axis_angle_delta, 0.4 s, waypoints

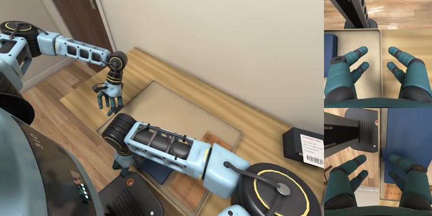R 226 10 879, -10 -2 -99, 98 16 -10, 44, tips 19 -30 131, 19 30 131, -19 30 131, -19 -30 131. L 284 277 870, -54 -8 -84, -14 99 -1, 39, tips 19 28 131, 19 -28 131, -19 -28 131, -19 28 131. Base. Camera 225 -176 1431, 35 43 -83, 75 -67 -3

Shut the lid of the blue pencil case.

done
